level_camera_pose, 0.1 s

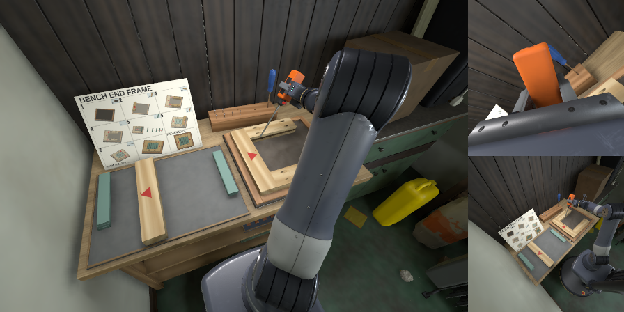R 204 409 707, -32 26 91, 83 55 14, 42. Base. Head -20 49. Camera 680, 0 75 66, 100 0 0
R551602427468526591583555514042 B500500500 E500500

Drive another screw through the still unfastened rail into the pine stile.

R538595431459517589584545530032 E501499
